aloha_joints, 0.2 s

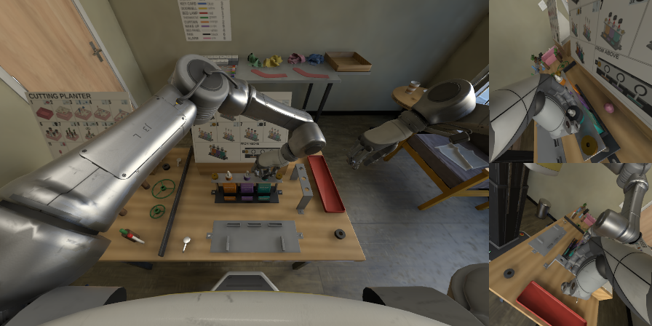R joints 62 95 -78 100 -42 67 85, 473 -385 273, 0 0 -100, -10 99 0, 28, tips 15 29 134, 25 72 135, 7 73 135, -11 43 71. L joints 101 3 -106 66 -80 96 -15, 519 -85 155, 2 1 -100, -6 -100 -1, 27, tips 15 -26 134, 27 -69 136, 7 -70 135, -11 -46 60. Torso joints 791. Base. Head 0 50. Camera 132 -5 685, 64 0 -77, 0 -100 0
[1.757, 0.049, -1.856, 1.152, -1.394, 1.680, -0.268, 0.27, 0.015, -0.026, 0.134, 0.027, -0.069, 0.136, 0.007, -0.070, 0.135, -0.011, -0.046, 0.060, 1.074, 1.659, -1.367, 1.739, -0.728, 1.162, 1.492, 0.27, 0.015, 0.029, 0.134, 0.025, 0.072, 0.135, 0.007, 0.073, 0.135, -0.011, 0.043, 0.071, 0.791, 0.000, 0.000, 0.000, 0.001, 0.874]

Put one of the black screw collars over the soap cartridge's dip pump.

[1.844, 0.081, -1.899, 1.368, -1.582, 1.515, -0.517, 0.12, 0.015, -0.044, 0.129, 0.024, -0.058, 0.132, 0.007, -0.063, 0.133, -0.011, -0.045, 0.061, 1.074, 1.657, -1.368, 1.738, -0.728, 1.162, 1.492, 0.27, 0.015, 0.029, 0.134, 0.025, 0.073, 0.136, 0.007, 0.073, 0.135, -0.011, 0.044, 0.071, 0.792, 0.000, 0.000, 0.000, 0.002, 0.873]
